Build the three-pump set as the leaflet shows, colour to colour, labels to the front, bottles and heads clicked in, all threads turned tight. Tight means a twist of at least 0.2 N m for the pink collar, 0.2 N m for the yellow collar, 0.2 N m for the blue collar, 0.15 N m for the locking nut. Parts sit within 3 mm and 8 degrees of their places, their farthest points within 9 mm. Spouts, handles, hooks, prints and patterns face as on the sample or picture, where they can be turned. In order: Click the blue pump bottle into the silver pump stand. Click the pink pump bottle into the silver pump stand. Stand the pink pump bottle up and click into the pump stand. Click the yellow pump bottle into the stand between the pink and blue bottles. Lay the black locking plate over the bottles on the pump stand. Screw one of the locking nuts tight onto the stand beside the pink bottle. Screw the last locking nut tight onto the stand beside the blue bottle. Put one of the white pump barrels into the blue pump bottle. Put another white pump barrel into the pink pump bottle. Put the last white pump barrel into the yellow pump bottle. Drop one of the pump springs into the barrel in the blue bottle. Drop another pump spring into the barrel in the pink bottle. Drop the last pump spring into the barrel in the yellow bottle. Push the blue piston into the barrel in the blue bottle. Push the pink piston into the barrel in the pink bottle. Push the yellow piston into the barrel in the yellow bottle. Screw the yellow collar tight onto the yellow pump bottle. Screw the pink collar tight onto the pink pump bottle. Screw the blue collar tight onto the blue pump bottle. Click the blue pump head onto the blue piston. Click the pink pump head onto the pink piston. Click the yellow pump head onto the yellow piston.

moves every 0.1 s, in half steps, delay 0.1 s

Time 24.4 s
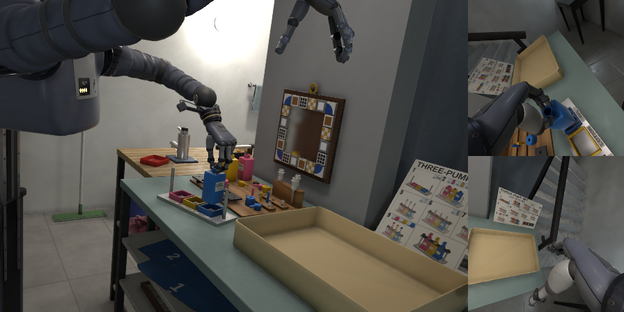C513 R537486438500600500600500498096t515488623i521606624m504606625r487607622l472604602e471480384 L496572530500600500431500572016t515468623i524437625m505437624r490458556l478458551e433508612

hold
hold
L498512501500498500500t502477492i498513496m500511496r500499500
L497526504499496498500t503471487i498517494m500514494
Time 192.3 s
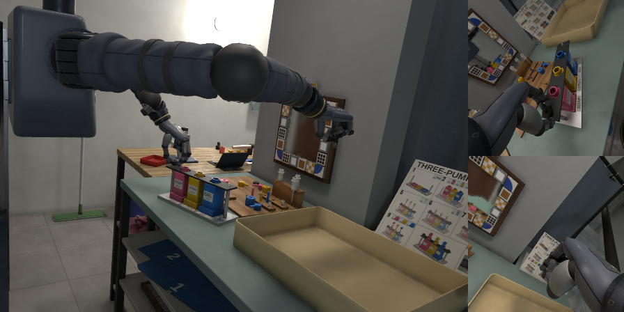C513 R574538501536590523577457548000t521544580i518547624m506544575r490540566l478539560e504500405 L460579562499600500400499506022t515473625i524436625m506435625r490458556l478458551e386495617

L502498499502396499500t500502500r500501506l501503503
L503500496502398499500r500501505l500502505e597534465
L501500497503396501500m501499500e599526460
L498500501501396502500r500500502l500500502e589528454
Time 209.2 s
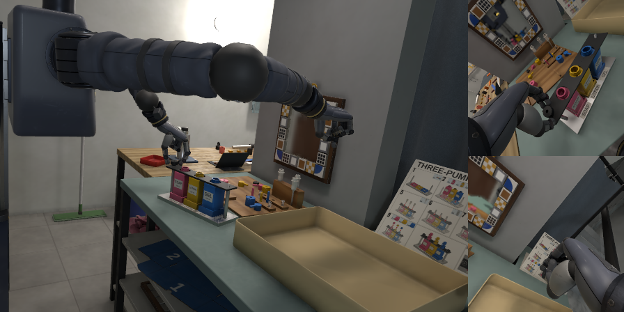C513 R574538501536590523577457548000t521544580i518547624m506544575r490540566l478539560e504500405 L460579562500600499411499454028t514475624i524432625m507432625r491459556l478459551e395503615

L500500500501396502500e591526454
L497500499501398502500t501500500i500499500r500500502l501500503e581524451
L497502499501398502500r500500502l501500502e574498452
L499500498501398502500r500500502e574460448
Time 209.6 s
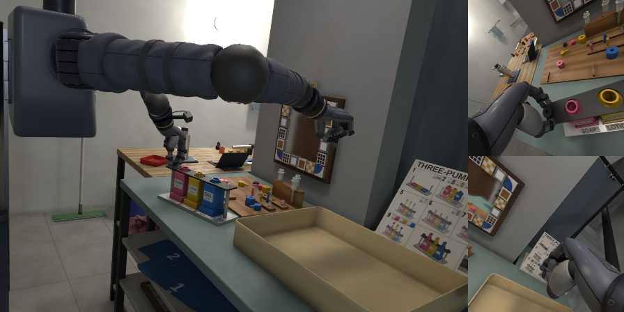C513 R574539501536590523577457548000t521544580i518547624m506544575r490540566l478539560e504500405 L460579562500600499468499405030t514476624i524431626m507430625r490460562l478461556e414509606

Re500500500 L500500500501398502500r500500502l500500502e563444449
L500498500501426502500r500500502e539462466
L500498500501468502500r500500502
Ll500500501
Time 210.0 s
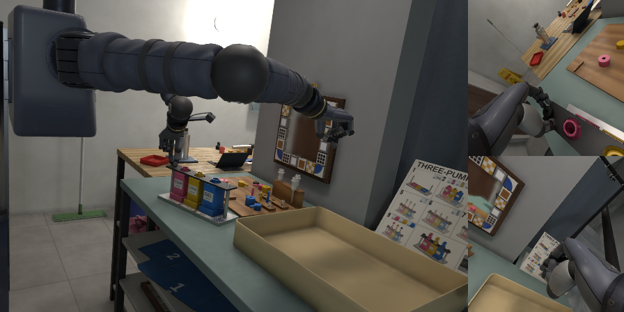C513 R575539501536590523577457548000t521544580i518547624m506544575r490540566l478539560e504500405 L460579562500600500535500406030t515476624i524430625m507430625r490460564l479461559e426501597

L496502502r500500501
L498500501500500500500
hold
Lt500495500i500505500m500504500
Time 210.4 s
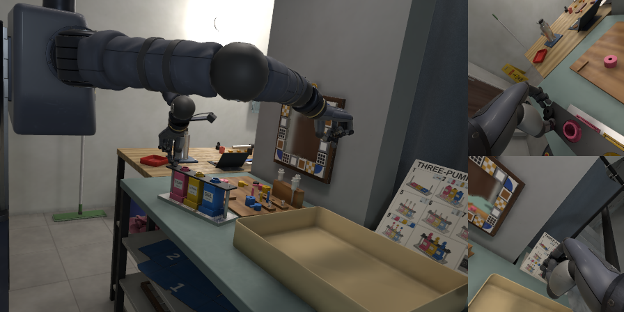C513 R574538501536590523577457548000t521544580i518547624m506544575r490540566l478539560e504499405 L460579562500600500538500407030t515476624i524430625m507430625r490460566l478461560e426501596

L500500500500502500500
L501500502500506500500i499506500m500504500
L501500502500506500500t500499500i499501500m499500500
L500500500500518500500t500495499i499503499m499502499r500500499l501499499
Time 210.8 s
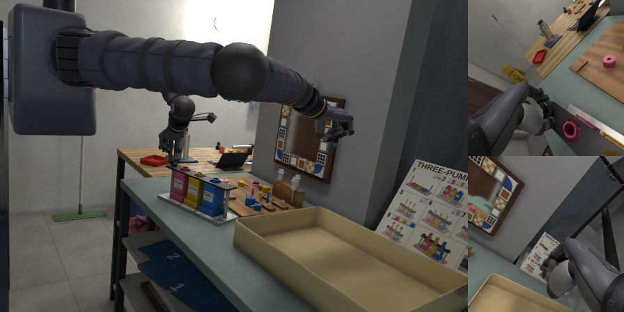C513 R574539501536590523577457548000t521544580i518547624m506544575r490540566l478539560e504499405 L460580562500600500536500407022t515472624i524435626m507434625r490460566l478461560e426501596

L500500500500552500500t501490497i499504498m500504498r500500497l501500497
L498500501500586500500t500494498i500503499m500502499l501500497
L498498501500600500500t500495499m500501500r500500497l501500497e466462525
L498498501500600500500t500494499i500504500m500502500r500500497l501500497
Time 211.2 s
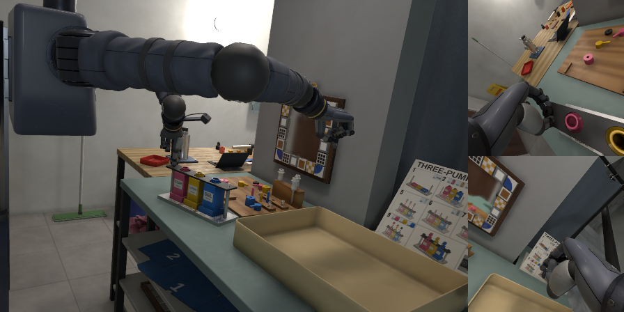C513 R575539501536590524577457548000t521544580i518547624m506544575r490540566l478539560e504499405 L460580562500600500500500400019t516470624i523436625m506436624r490460563l479461557e424498598

L498498501500600500500t500492498i500504499e444458536
L500500500497602499500t500490497i499505498m500503499r500500497l500500498e421480548
L500500500497602499500t500489497i499505498m500504499l500499498e396516559
L500500500499600498500t500488497i499506499r500499497e380538560
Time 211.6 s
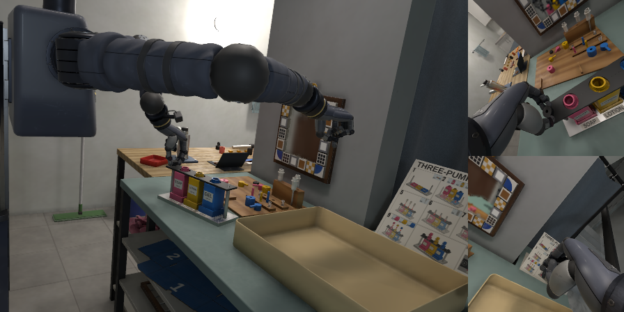C513 R575538501536590524577457548000t521544580i518547624m506544575r490540566l478539560e504500405 L460580562499600500431499428018t516470624i524437625m506436624r490460560l479461554e411491606

L500500500499598498500t500491498i500504499m500503499l500499498e386530546
L500500500500598500500t500492498
L500500500500600500500t500490497i499505498r499499499l500499499
L502500499497592499500t500489496i499506498m500504498
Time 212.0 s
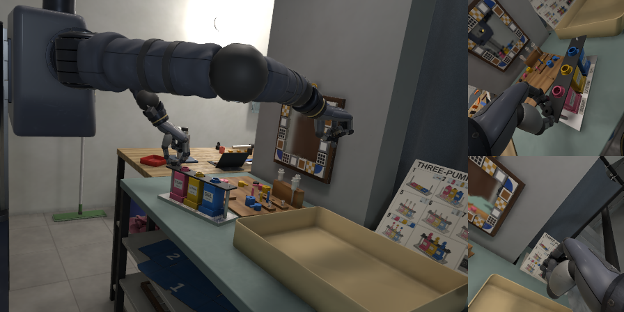C513 R574538501536590523577457548000t521544580i518547624m506544575r490540566l478539560e504500405 L460580562499600500400499493018t516469624i524437625m506436624r490459557l479460552e389495616

L502498499497554499500m500505498r500499499l500499499
L502498499499518498500t500488497r500499499
hold
Lt500489497i499504499m500503499r500499499
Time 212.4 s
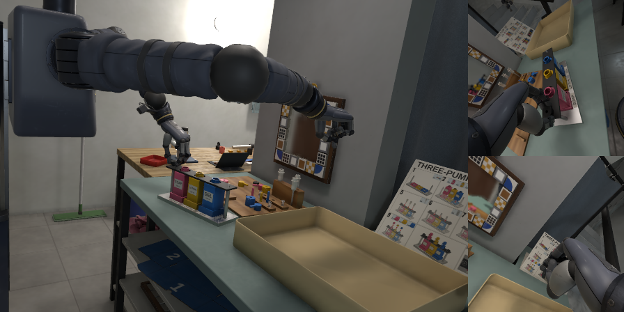C513 R574539501536590523577457548000t521544580i518547624m506544575r490540566l478539560e504500405 L460580562500600500407500536017t516470624i524438625m506437624r490458556l478459551e388486615

Lt500492498i499503499m500502499
L502498499500498500500t500498500i500501500m500501500
L502500499500488500500t500501500i500499500m500499500r500501500
L501502497501454502500t500502500i500498500m500498500
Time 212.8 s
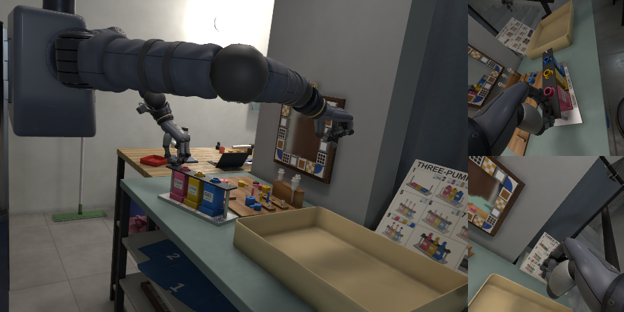C513 R574538501536590523577457548000t521544580i518547624m506544575r490540566l478539560e504500405 L460580562500600500406500535018t516470624i523437625m506437624r490457556l478458551e388486615

L500500500501418502500t500502500i500496500m500496500
L499498503500402500500t501502500
L501498502501398497500r500500501l500500501
L502500499502396499500t500502499i500498500m500499500r500500503l500501503e586540475
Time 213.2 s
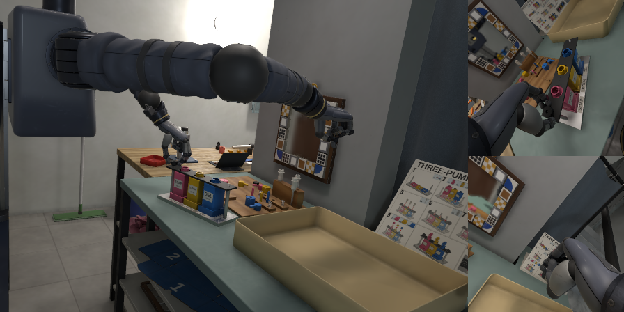C513 R574538501536590523577457548000t521544580i518547624m506544575r490540566l478539560e504500405 L460580562499600499401499485025t516473624i523434625m506433624r490458556l478458551e388499617

L501502497503396501500t499502500m500498501r500501503l501503504
L501502497503396501500i500498500r500501506l501502505e599528457
L499500498501396502500l500501503e589526454
L498500501501396502500l500500502e579514452
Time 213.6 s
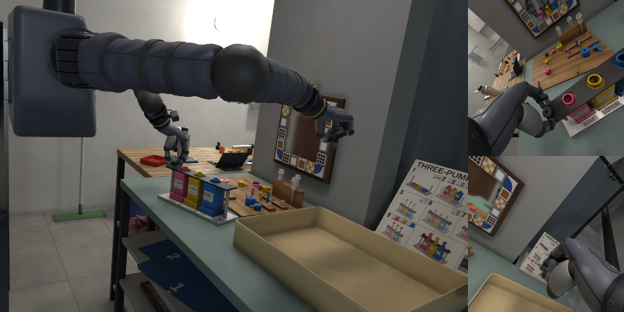C513 R575539501536590523577457548000t521544580i518547624m506544575r490540566l478539560e504500405 L460580562500600499439499420029t515476624i524431625m506431625r490459560l479461555e407507610

L497500499501398502500r500500502l500500502e575486449
L499500498503398501500r500500502e572454449
Re500502500 L500498500503404501500r500500502l501500502e560442451
L502498499501440502500r500500502e535456468
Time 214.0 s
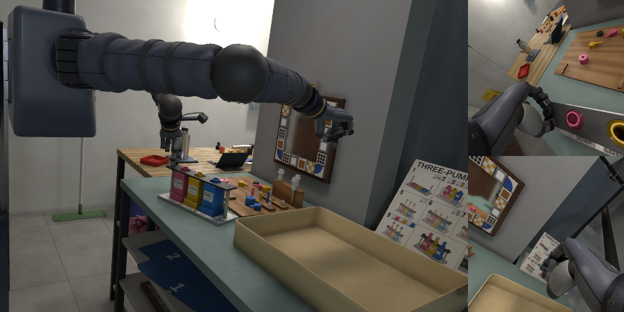C513 R574539501536590523577457548000t521544580i518547624m506544575r490540566l478539560e504500405 L460580562500600499511499401030t515476624i524431625m506431625r490459564l478461558e422505600

L500498500499478503500l500500501
Ll500500501
L499500503500500500500
L500500500t500495500i500503500m500504500
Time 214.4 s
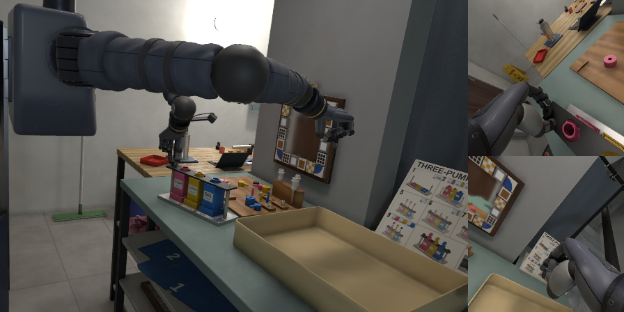C513 R575539501536590524577457548000t521544580i518547624m506544575r490540566l478539560e504500405 L460580562500600500538500407030t515476624i524431625m506431625r490459566l479461559e427499596

L500500500500502500500m500505500
L500500500500504500500t500495500i500503500m500505500
L498500501500506500500t500497500i500504500m500503500
L498500501500512500500t500501500m500501500
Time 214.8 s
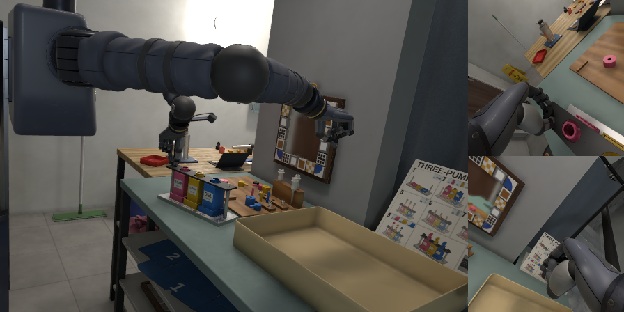C513 R575539501536590524577457548000t521544580i518547624m506544575r490540566l478539560e504500405 L460580562500600500537500407022t515472625i524434625m506435625r490459566l479461560e427499596

L498500501500546500500t500497499i500499500m500502499
L500500500500582500500t500491497i500500499m500504498r500500498l500499498
L500500500500598500500t501486496i499503499m500506498r500500497l501500497e469464523
L498500501499600498500t500486496i499505499m500506498l501500497
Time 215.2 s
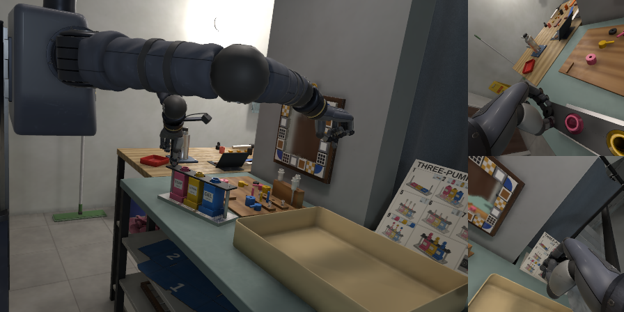C513 R575539501536590524577457548000t521544580i518547624m506544575r490540566l478539560e504500405 L460580562499600500504500400019t516471624i524435625m506437625r490459566l479461559e424497598

L499498503499600498500r500500497l501499497e444462536
L501500502500602500500m500506498r500500497l501500497e426486548
L500500500500602500500l500500498e395520566
L500498500497600499500r500500497l500500498e378538564
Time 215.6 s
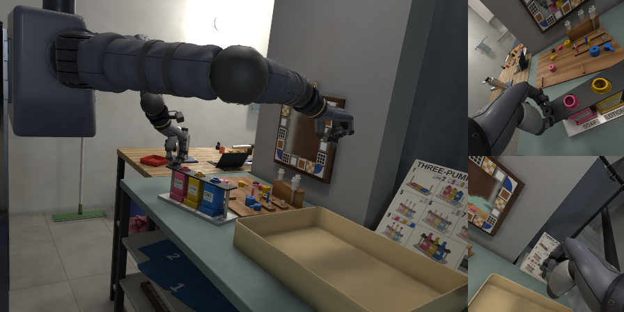C513 R574538501536590524577457548000t521544580i518547624m506544575r490540566l478539560e504500405 L460580562500600500441500419017t516469624i523437625m506437625r490459562l479460556e413491605

L501500502497602499500t499490498i500502500l500500498e379528550
L501500502499602498500t499492498i500501499m500505498r499499497l500499498
L500500500500602500500t499491497i500502499
L501500497500594500500t499489497i500503499m500506498r500499498l500499499e494426489
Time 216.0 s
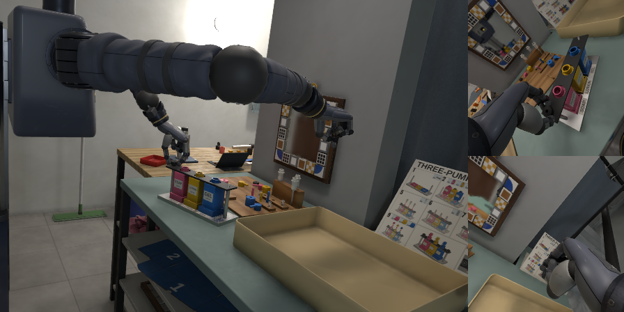C513 R574538501536590523577457548000t521544580i518547624m506544575r490540566l478539560e504500405 L460580562499600500400499491017t516469624i523436625m506437625r490459558l479460553e389495616

L502498499499558498500i499504499m500507497l500499499
L503498501499522498500t499488496r500499499
Ll500499499
Lt499489497i500502500m500505499r499499499
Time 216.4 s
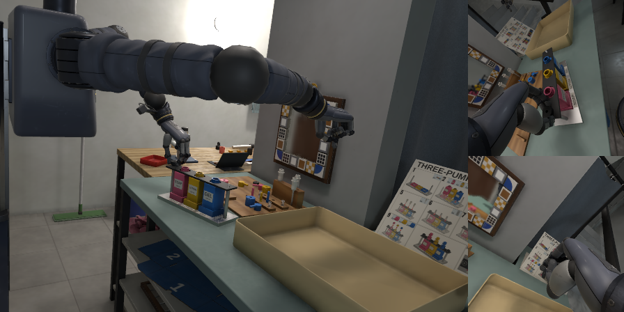C513 R575539501536590523577457548000t521544580i518547624m506544575r490540566l478539560e504500405 L460580562500600501406500535017t516469624i523437624m506438625r490458557l478459551e389484614

Lt499491498m500504499
L502498499500496500500t500497499i500501499m500502499r501500500
L501500497500488500500t500501500i500499500m500500499r501501501l500501501e489522508
L499502498498458501500t500502500i500498500m500498500
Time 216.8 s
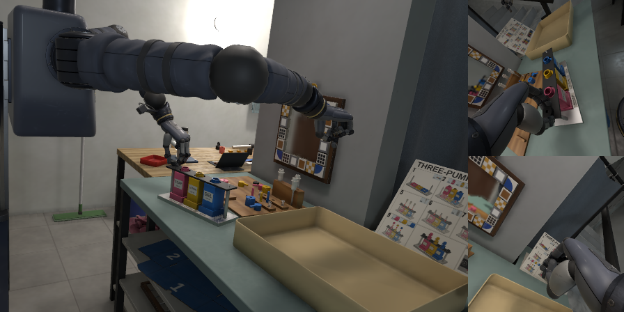C513 R574538501536590523577457548000t521544580i518547624m506544575r490540566l478539560e504500405 L460580563500600500407500536018t516470624i523437625m506437625r490457556l478458551e389484614

L500500500498426501500t500502500i500496500m500496500
L498498501500406500500t501502500i500498500
L500498500502398499500
L502500499502398499500t500502500i500499500m500497500r499501502l501501503e585542476
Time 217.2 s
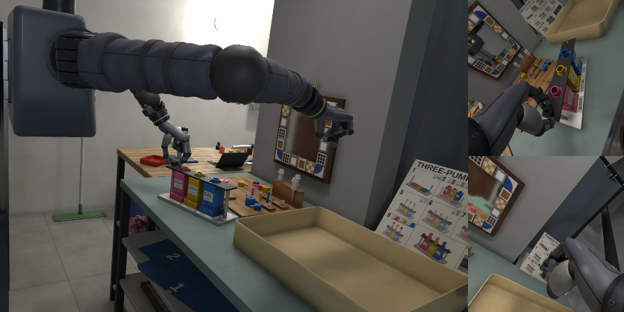C513 R574538501536590523577457548000t521544580i518547624m506544575r490540566l478539560e504500405 L460580563499600499400499498024t516473624i523434624m506434625r491458557l478459551e388498617

L502502499503398501500t499502500i500498501r499501506
L502500499501396502500l501502504e598530458
L499500498501396502500r500500503l500501505e592528452
L500500500503396501500i500499500r500500502e581530451
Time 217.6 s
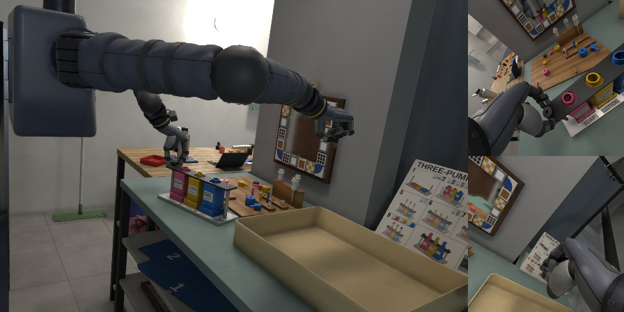C513 R575539501536590523577457548000t521544580i518547624m506544575r490540566l478539560e504500405 L460580563500600499436499423029t515475624i523432625m506431625r490460562l479461555e406506610

L497502499503396501500r500500502e572504453
L497500499501398502500r500500502l501500502e571464450
Re500500500 L500498500501400502500r500500502e561442452
L501498497501432502500e539456466
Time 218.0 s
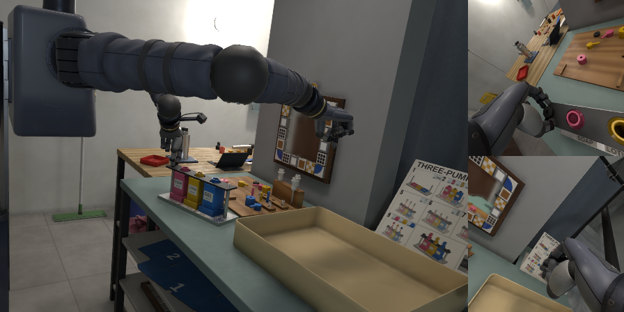C513 R574538501536590523577457548000t521544580i518547624m506544575r490540566l478539560e504500405 L460580563500600499498499400030t515475624i523431625m506431625r490460564l478461559e421506600

L500498500501472502500
L498500501
hold
hold
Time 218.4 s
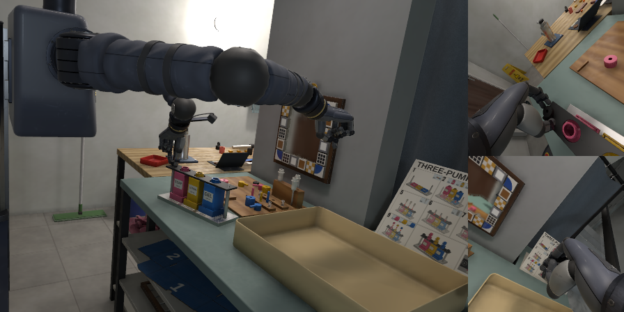C513 R575539501536590523577457548000t521544580i518547624m506544575r490540566l478539560e504501405 L460580562500600500538500407030t515476624i523431625m506431625r490460566l479461560e426501596

hold
L502500499500502500500t500495500i500505500m500504500
L500500500500504500500
L498500501500506500500i500505500m500504500
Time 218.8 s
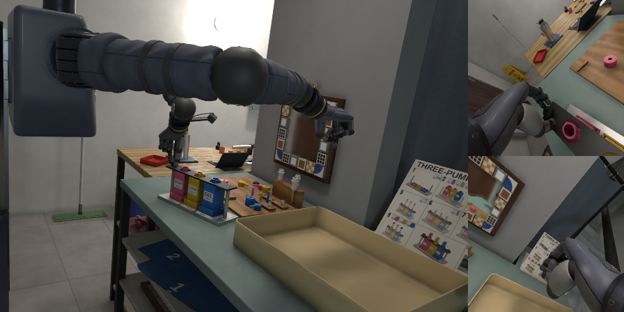C513 R574539501536590524577457548000t521544580i518547624m506544575r490540566l478539560e504501405 L460580562500600500537500407028t515475624i523432625m506432625r490460566l479461560e426501596

L498498501500512500500t500499500i500501500m500500501
L500498500500546500500t500495499i500502500m500501500r500500499l500500499
L500500500499582498500t500489497i500504498m500504498r500500497l500500497e481466515
L498500501499598498500t501486496i499506498m500506497l501500497
